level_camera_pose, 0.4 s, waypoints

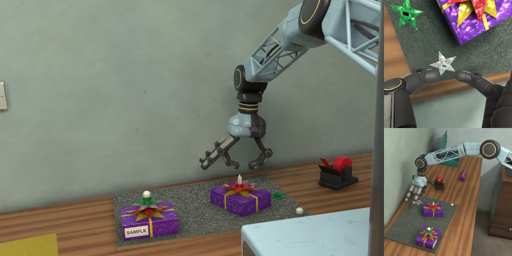R 141 439 1283, -9 100 -1, -99 -9 -5, 27, tips 0 -26 158, 30 125 157, 0 24 161, -30 125 157. Camera 509, -1 23 97, 100 5 0
R535610571491600499401491495027t500500500i500500500m500500500r500500500

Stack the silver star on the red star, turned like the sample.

R535614574491600500401491492027
